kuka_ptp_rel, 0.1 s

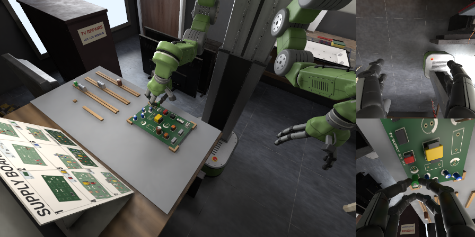R joints -13 -18 66 63 86 165 125, 448 -185 77, -8 -31 -95, 97 -26 0, 9, tips 19 -13 146, 18 12 146, -18 6 146, -18 -4 146. L joints 32 -36 84 68 69 -158 127, 370 379 117, 0 0 -100, 0 -100 0, 126, tips 18 74 147, 18 -74 147, -18 -74 147, -18 74 147. Torso joints 770. Base. Camera 844 175 579, -56 -33 -76, -57 82 5

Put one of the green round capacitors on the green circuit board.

R: PTP_REL {A1 -0.22, A2 0.43, A3 -1.32, A4 0.74, A5 0.38, A6 -0.35, A7 0.61}
R: GRIP(0.0)
